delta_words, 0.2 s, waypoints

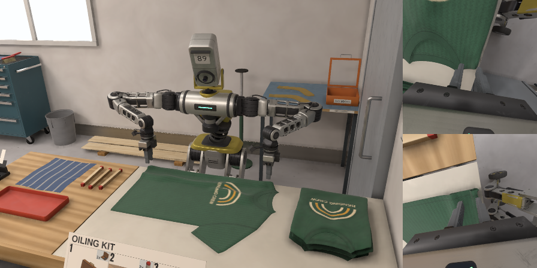R -307 859 1646, -2 100 -3, 32 3 95, 28. L 283 859 1450, -1 100 -4, 31 4 95, 28. Base. Camera 1729, -2 40 92, 100 4 0

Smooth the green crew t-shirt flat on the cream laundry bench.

R near 1 L left 1 tipaway 0 B500500500
